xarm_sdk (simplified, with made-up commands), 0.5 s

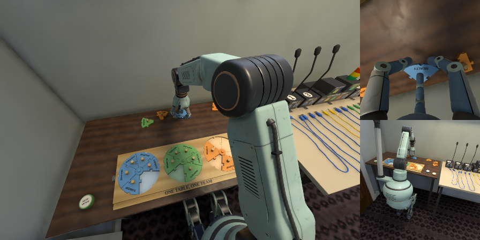R 538 80 842, 0 0 -100, 80 61 0, 38, tips 0 -27 146, 23 13 147, -24 14 147. Base. Head -13 50. Camera 65 193 1367, 63 -14 -76, -22 -98 0
arm.set_servo_cartesian([538.2, 80.4, 841.9, -180.0, -0.3, 127.2])
arm.set_gripper_position(228)
arm.move_thumb(0.0, -27.1, 146.2)
arm.move_index(23.4, 13.3, 146.9)
arm.move_middle(-23.6, 13.6, 146.6)
base.move(0.0, 0.0, 0.0)
head.move(-12.7, 49.5)

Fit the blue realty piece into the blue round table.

arm.set_servo_cartesian([599.7, 59.9, 838.4, -180.2, -0.1, 128.8])
arm.move_thumb(0.0, -27.2, 146.2)
arm.move_index(22.9, 13.9, 146.9)
arm.move_middle(-23.6, 13.7, 146.5)
base.move(0.0, 0.3, 0.0)
